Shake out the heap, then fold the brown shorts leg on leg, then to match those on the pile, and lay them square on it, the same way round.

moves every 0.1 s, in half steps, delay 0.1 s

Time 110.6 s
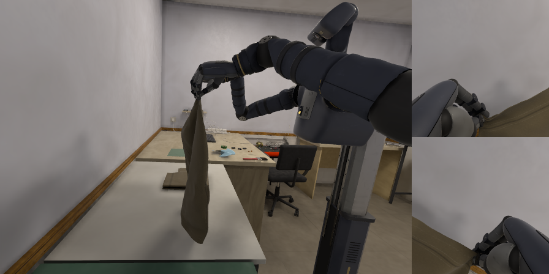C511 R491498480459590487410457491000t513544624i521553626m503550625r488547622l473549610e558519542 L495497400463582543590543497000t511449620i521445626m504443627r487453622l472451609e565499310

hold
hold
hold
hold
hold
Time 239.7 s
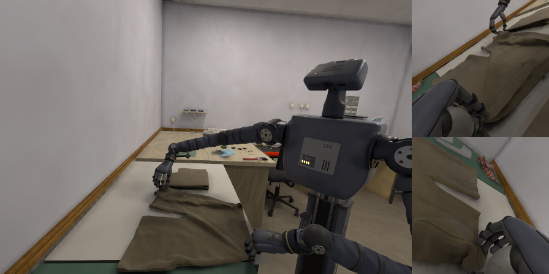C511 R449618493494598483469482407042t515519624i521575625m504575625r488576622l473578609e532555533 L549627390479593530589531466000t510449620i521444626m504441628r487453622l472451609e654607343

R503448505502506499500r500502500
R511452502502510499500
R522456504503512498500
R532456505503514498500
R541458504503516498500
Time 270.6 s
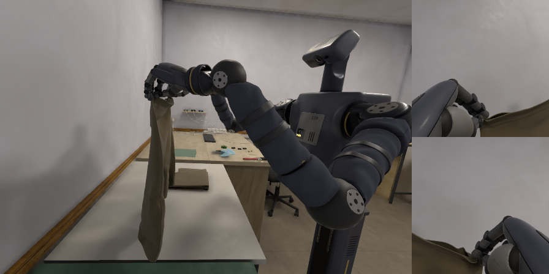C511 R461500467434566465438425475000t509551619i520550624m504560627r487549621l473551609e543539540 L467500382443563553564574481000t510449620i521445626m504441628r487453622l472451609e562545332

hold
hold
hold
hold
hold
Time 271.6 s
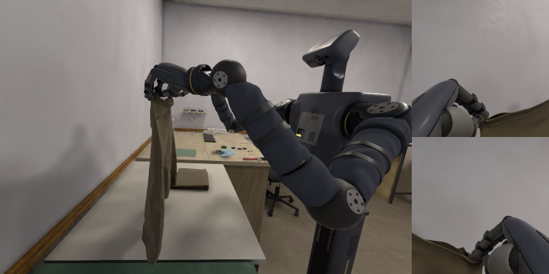C511 R461500467434566465438425475000t509551619i520550624m504560627r487549621l473551609e543539540 L467500382443563553564574481000t510449620i521445626m504441628r487453622l472451609e562545332

hold
hold
hold
hold
hold
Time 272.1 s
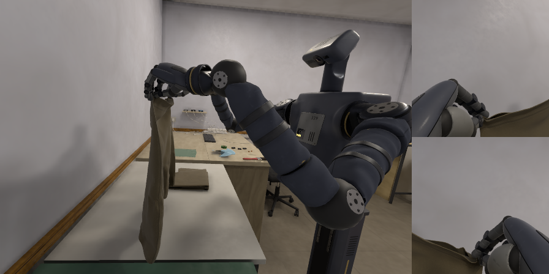C511 R461500467434566465438425475000t509551619i520550624m504560627r487549621l473551609e543539540 L467500382443563553564574481000t510449620i521445626m504441628r487453622l472451609e562545332

hold
hold
hold
hold
hold
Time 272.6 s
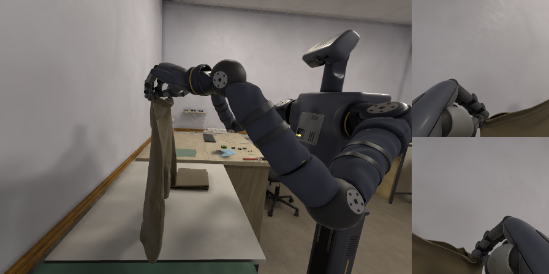C511 R461500467434566465438425475000t509551619i520550624m504560627r487549621l473551609e543539540 L467500382443563553564574481000t510449620i521445626m504441628r487453622l472451609e562545332

hold
hold
hold
hold
hold
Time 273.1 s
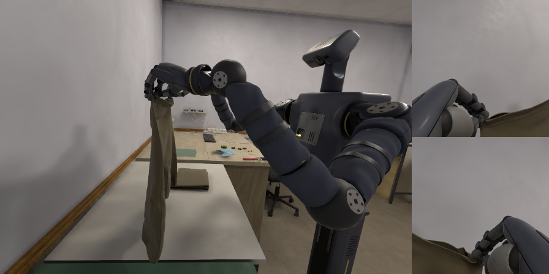C511 R461500467434566465438425475000t509551619i520550624m504560627r487549621l473551609e543539540 L467500382443563553564574481000t510449620i521445626m504441628r487453622l472451609e562545332

hold
hold
hold
hold
hold
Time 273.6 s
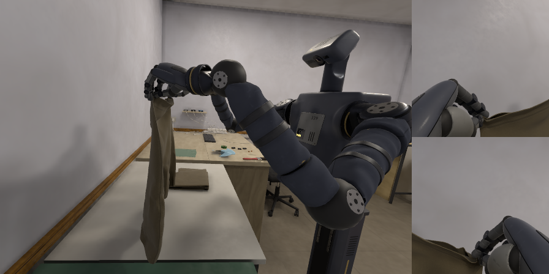C511 R461500467434566465438425475000t509551619i520550624m504560627r487549621l473551609e543539540 L467500382443563553564574481000t510449620i521445626m504441628r487453622l472451609e562545332

hold
hold
hold
hold
hold
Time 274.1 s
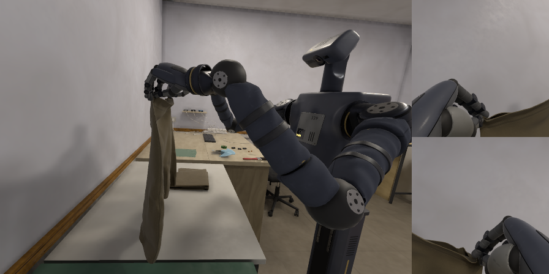C511 R461500467434566465438425475000t509551619i520550624m504560627r487549621l473551609e543539540 L467500382443563553564574481000t510449620i521445626m504441628r487453622l472451609e562545332

hold
hold
hold
hold
hold
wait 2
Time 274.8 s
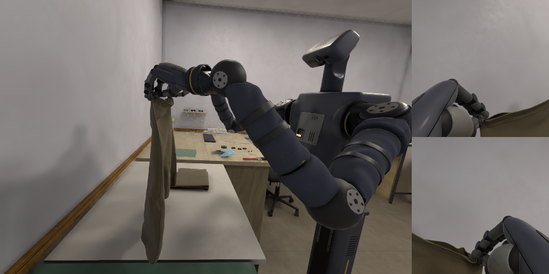C511 R461500467434566465438425475000t509551619i520550624m504560627r487549621l473551609e543539540 L467500382443563553564574481000t510449620i521445626m504441628r487453622l472451609e562545332

hold
hold
hold
hold
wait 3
R503500501499506498500
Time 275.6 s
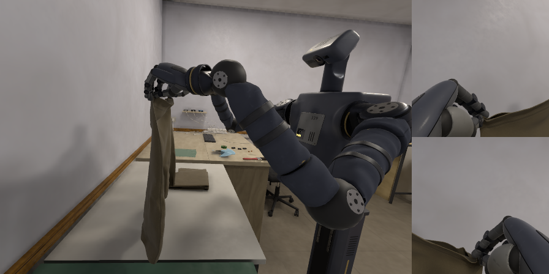C511 R461500467434566465438425475000t509551619i520550624m504560627r487549621l473551609e543539540 L467500382443563553564574481000t510449620i521445626m504441628r487453622l472451609e562545332

R503500501497514499500 L502498499500498500500
R503498501497520499500
R501498502497526499500 L501498497500496500500
R501498502496528501500
R503500501494526499500 L502500499498498501500
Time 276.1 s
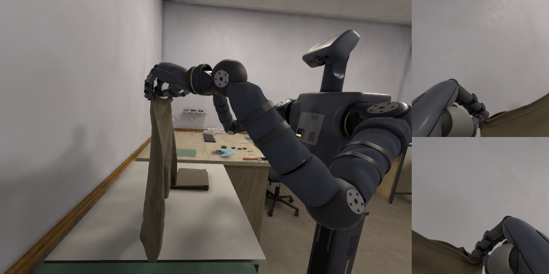C511 R461500468429566476434425490000t508553618i520549624m504560628r487549621l473551609e540542535 L466500382442563551565574483000t510449620i521445626m504441628r487453622l472451609e562545332

R503498501496522498500t510520489 L502500499498498501500
R496484501497518499500 L497484499500498500500
R466410499 L466410496
R435338496 L436336495
R447362497 L449362496
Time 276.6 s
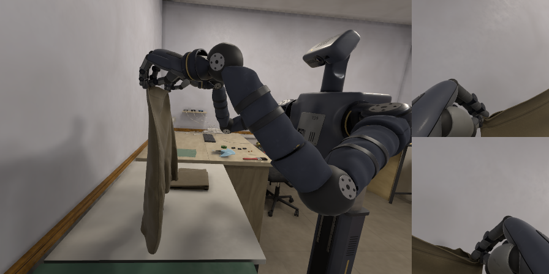C511 R453483468427566483433426501000t508554618i520548623m504561628r488549621l473551609e528531523 L459482381441563551565574483000t510449620i521445626m504441628r487453622l472451609e553530335

R483448500 L484448501
R528558503 L527558501
R564644505 L562644502
R562646502 L560648503
R533574502i500496498 L534574504
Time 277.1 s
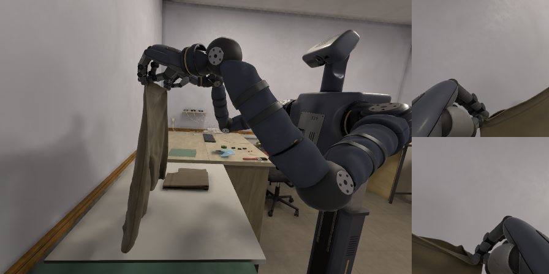C511 R460498468427566483433425501000t509554618i520540619m504561628r488549621l473551609e536542528 L466498382441563550565574483000t510449620i521445626m504441628r487453622l472451609e560543332

R488470501e483486482 L492470498
R446370498e432418440 L446372495500500500500
R436342495 L436340495
R466404496 L464404498
R507502500 L506502498
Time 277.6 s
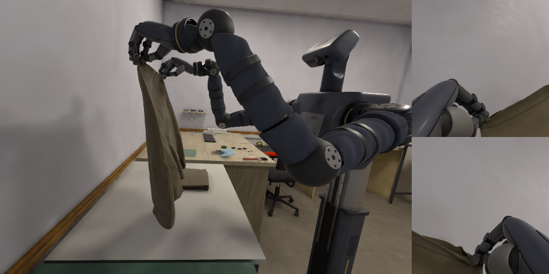C511 R451476468427566483433426500000t509554618i520540620m504561628r488549621l473551609e525527518 L456476381441563551565574483000t510449620i521445626m504441628r487453622l472451609e550524337

R548604503 L547604502
R567660506 L567660503
R547616502 L548618503
R517540500 L518542502
hold
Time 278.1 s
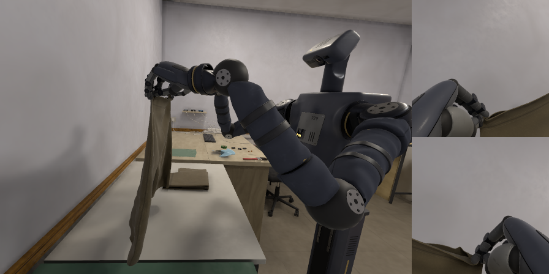C511 R461500468426565483434425501000t509554618i520540620m504561628r488549621l473551609e537546527 L467500382440562550564575484000t510449620i521445626m504441628r487453622l472451609e562546332

hold
hold
R503500501
hold
hold
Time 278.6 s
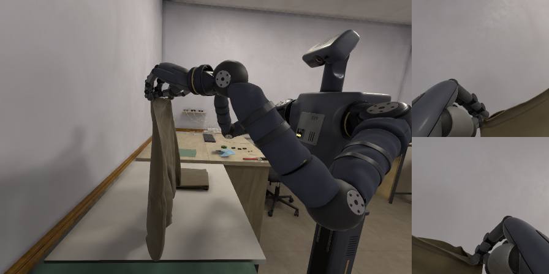C511 R461501468427566483433426500000t509554618i520540620m504561628r488549621l473551609e537546527 L467500382441563551565574483000t510449620i521445626m504441628r487453622l472451609e562545332

hold
hold
hold
hold
hold
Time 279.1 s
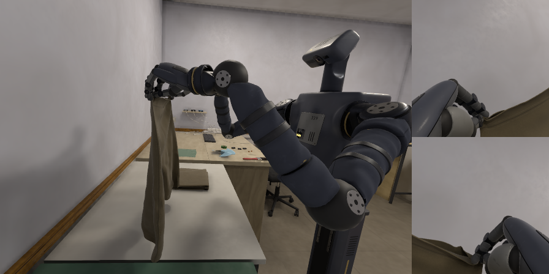C511 R461501468427566483433426500000t509554618i520540620m504561628r488549621l473551609e537546527 L467500382441563551565574483000t510449620i521445626m504441628r487453622l472451609e562545332

hold
hold
hold
hold
hold
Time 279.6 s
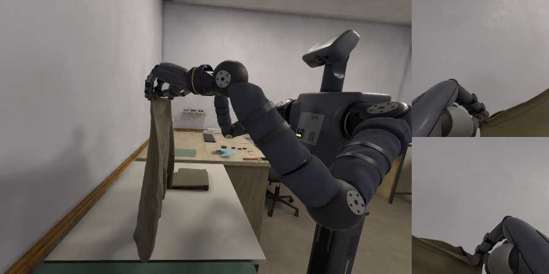C511 R461501468427566483433426500000t509554618i520540620m504561628r488549621l473551609e537546527 L467500382441563551565574483000t510449620i521445626m504441628r487453622l472451609e562545332

hold
hold
hold
hold
hold
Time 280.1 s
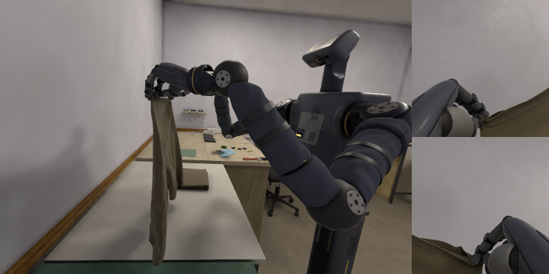C511 R461501468427566483433426500000t509554618i520540620m504561628r488549621l473551609e537546527 L467500382441563551565574483000t510449620i521445626m504441628r487453622l472451609e562545332

hold
hold
hold
hold
hold
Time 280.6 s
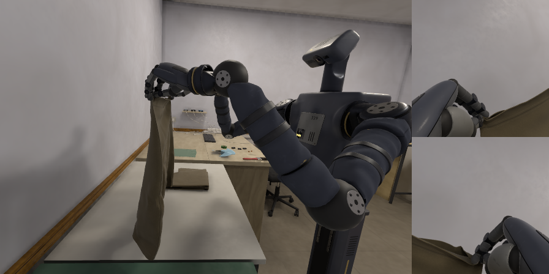C511 R461501468427566483433426500000t509554618i520540620m504561628r488549621l473551609e537546527 L467500382441563551565574483000t510449620i521445626m504441628r487453622l472451609e562545332

hold
hold
hold
hold
hold
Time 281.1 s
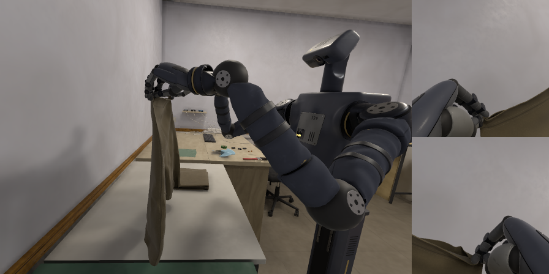C511 R461501468427566483433426500000t509554618i520540620m504561628r488549621l473551609e537546527 L467500382441563551565574483000t510449620i521445626m504441628r487453622l472451609e562545332

hold
hold
hold
hold
hold
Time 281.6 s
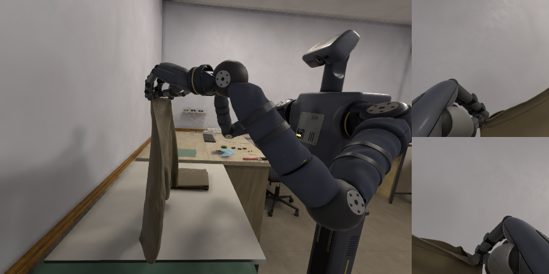C511 R461501468427566483433426500000t509554618i520540620m504561628r488549621l473551609e537546527 L467500382441563551565574483000t510449620i521445626m504441628r487453622l472451609e562545332

hold
hold
hold
hold
hold
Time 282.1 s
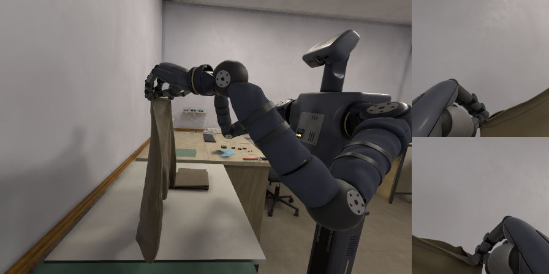C511 R461501468427566483433426500000t509554618i520540620m504561628r488549621l473551609e537546527 L467500382441563551565574483000t510449620i521445626m504441628r487453622l472451609e562545332

hold
hold
hold
hold
hold
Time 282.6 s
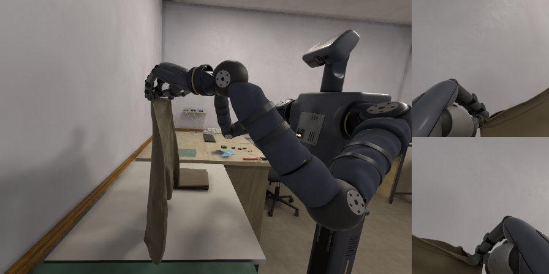C511 R461501468427566483433426500000t509554618i520540620m504561628r488549621l473551609e537546527 L467500382441563551565574483000t510449620i521445626m504441628r487453622l472451609e562545332

hold
hold
hold
hold
hold
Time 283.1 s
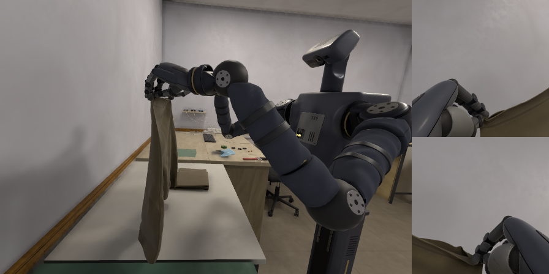C511 R461501468427566483433426500000t509554618i520540620m504561628r488549621l473551609e537546527 L467500382441563551565574483000t510449620i521445626m504441628r487453622l472451609e562545332

hold
hold
hold
hold
hold
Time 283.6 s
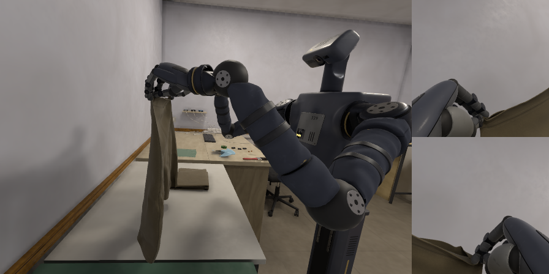C511 R461501468427566483433426500000t509554618i520540620m504561628r488549621l473551609e537546527 L467500382441563551565574483000t510449620i521445626m504441628r487453622l472451609e562545332

hold
hold
hold
hold
hold
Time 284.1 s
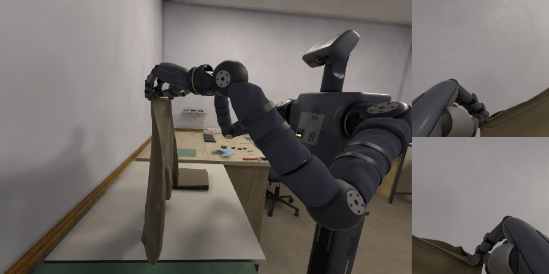C511 R461501468427566483433426500000t509554618i520540620m504561628r488549621l473551609e537546527 L467500382441563551565574483000t510449620i521445626m504441628r487453622l472451609e562545332

hold
hold
hold
hold
hold
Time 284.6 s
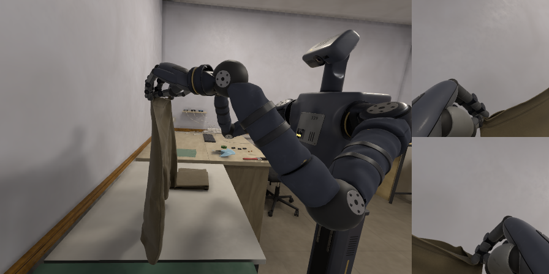C511 R461501468427566483433426500000t509554618i520540620m504561628r488549621l473551609e537546527 L467500382441563551565574483000t510449620i521445626m504441628r487453622l472451609e562545332

hold
hold
hold
hold
hold
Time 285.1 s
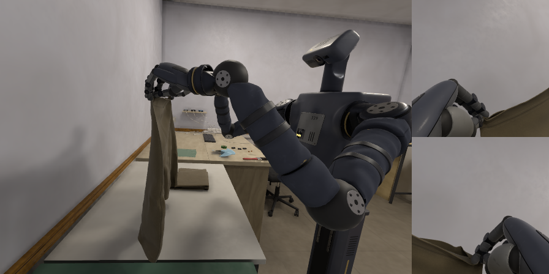C511 R461501468427566483433426500000t509554618i520540620m504561628r488549621l473551609e537546527 L467500382441563551565574483000t510449620i521445626m504441628r487453622l472451609e562545332

hold
hold
R498498501 L499498498
R494498499e499494503 L494498499
R487498499499500503500 L487500499
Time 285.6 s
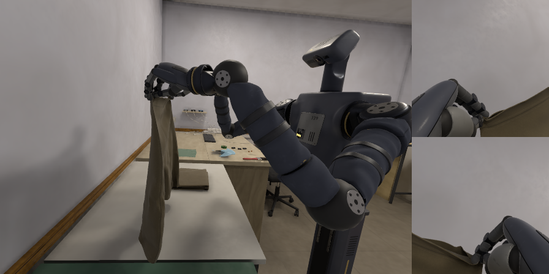C511 R460500468427566483433426500000t509554618i520540620m504561628r488549621l473551609e537545527 L466500381441563550565574483000t510449620i521445626m504441628r487453622l472451609e562545332

R480500499 L480500499499500503500
R473502499499500503500 L472500497501498504500
R464500498501500504500 L466500496
R459500496502500506500 L459500496501498504500
R454500497502500506500 L454498497502498506500
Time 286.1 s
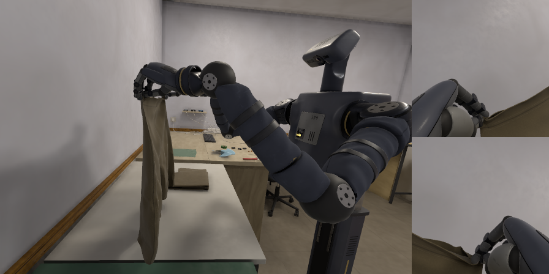C511 R452501468424563483436423500000t509554618i520540620m504561628r488549621l473551609e535545525 L457500381439561550563576484000t510449620i521445626m504441628r487453622l472451609e558543335

R450498498499500506500 L450500498502496506500
R447498497500500507500 L447500497502496506500
R447500497500502507500 L446498495501496509500
R449500496500500507500 L449498496
R450498498500500507500 L451498495502498506500
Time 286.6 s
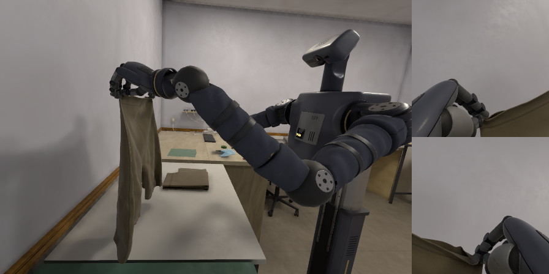C511 R437501467421559483440420500000t509554618i520540620m504561628r488549621l473551609e532545519 L443500380434557550559580487000t510449620i521445626m504441628r487453622l472451609e552538342

R453498498500500507500 L451500495503496508500
R453500498500500507500 L452500497501496509500
R452502497500500507500e488490482 L452500497500498507500
R447510497500500507500e487490480 L448508494501498504500
R447520497 L446520495501498504500
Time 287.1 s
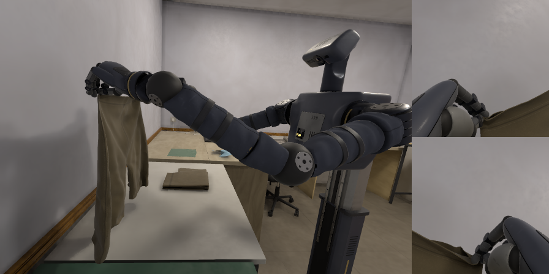C511 R423502466418555483445417500000t509555618i520540620m504561628r488549621l473551609e529542514 L429501379430552549554583489000t510449620i521445626m504441628r487453622l472451609e546530351

R454530497499500506500 L453530495501498504500
R466538499 L464538498501498504500
R484546498 L484546498
R500548500500502500500 L500550500499500498500
R510550500499502496500 L509550499499500496500
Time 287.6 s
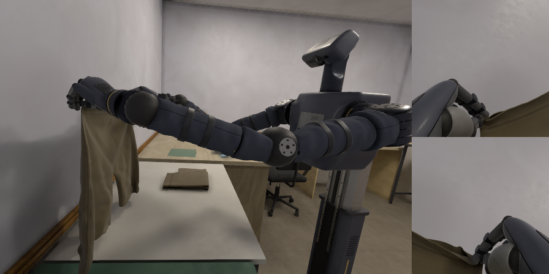C511 R415513465417553483446416501000t509555618i520540620m504561628r488549621l473551609e529547509 L421513379430551549553584489000t510449620i521445626m504441628r487453622l472451609e543527358

R514546500501500494500 L513548498499500496500
R518538502501498494500 L517540500498502494500
R521530503502496492500 L521528503497504492500
R527524504502494492500 L527522501497506492500
R534522504502494492500 L536522500497506492500
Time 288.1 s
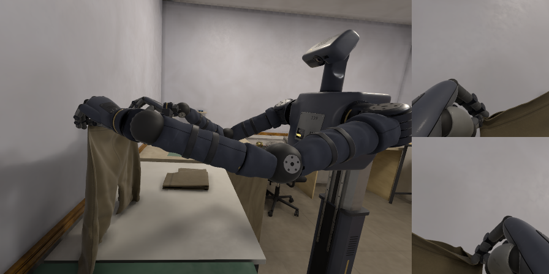C511 R420523466421558482441419498000t509555618i520540620m504561628r488549621l473551609e533551513 L426523379434556550558580487000t510449620i521445626m504441628r487453622l472451609e546537355

R543520502502496492500 L542520501497506492500
R548518503502496492500e523504540 L547518502497506492500
R554516505502494492500e523502545 L553516503499506491500
R557514505502494492500 L558514504499506491500e536536456
R559512506502496492500 L561512504497506492500
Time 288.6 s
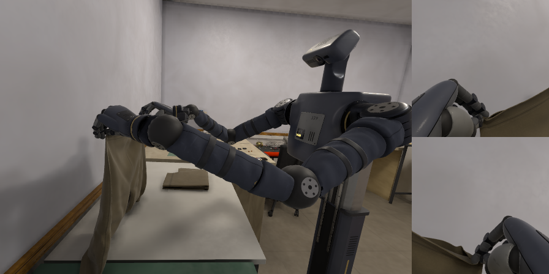C511 R433529466426564479435424495000t509555618i520540620m504561628r488549621l473551609e540554524 L439529380441562552563575482000t510449620i521445626m504441628r487453622l472451609e554547346

R561506504502496492500 L562508502498504494500
R557504502503496493500 L557504502498504494500
R550502502501496494500 L550502502498504494500
R541500504501496494500 L540500502499504496500
R532500505 L533500502501504497500
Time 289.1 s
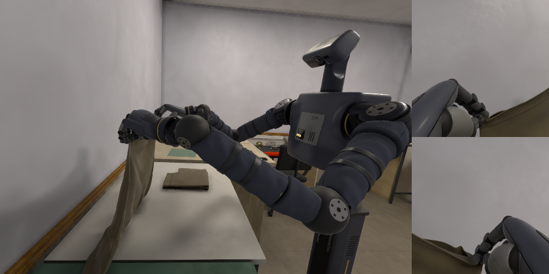C511 R448530467431569477431428491000t509554618i520540620m504561628r488549621l473551609e546555532 L453530381446566553567571478000t510449620i521445626m504441628r487453622l472451609e563554338

R521500503501498497500 L524498500
R513500501 L514498500
R507498500 L506498498499500498500
hold
hold
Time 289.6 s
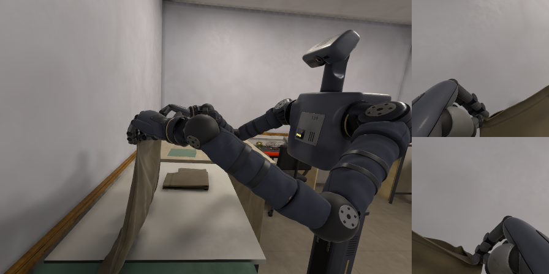C511 R451530468432570477430429491000t509554618i520540620m504561628r488549621l473551609e548555534 L457530381448567553567571478000t510449620i521445626m504441628r487453622l472451609e565555336

hold
hold
hold
hold
hold
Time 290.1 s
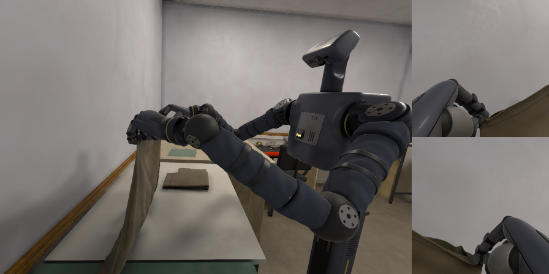C511 R451530468432570477430429491000t509554618i520540620m504561628r488549621l473551609e548555534 L457530381448567553567571478000t510449620i521445626m504441628r487453622l472451609e565555336

hold
hold
hold
hold
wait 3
R504500499 L503500501
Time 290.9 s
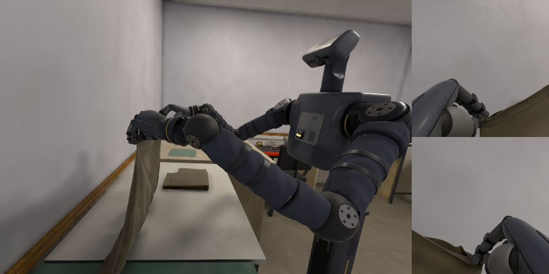C511 R451530468432570477430429491000t509554618i520540620m504561628r488549621l473551609e548555533 L457530381448567553567571478000t510449620i521445626m504441628r487453622l472451609e565555336

R507504500 L507504500
R511508502502500499500 L512508499
R516512502501498497500 L517512500499500498500
R521516503501496497500 L521518503
R527522504 L526522502499500498500
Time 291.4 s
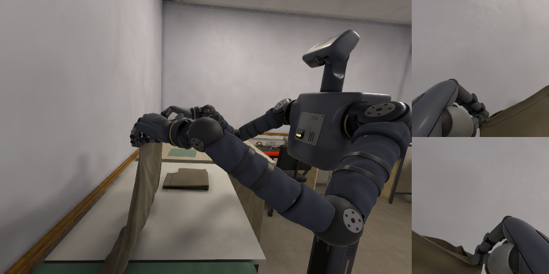C511 R455534468434571476429430489000t509554618i520540620m504561628r488549621l473551609e550556536 L460534381448567553568570477000t510449620i521445626m504441628r487453622l472451609e568557335

R531528503502496499500 L530526501499500498500
R536532502502496496500 L536532502498500497500
R539536505502496496500 L540538502
R544540504502494496500e539498532 L546540503499500496500
R547544505502494496500 L547542502497498495500
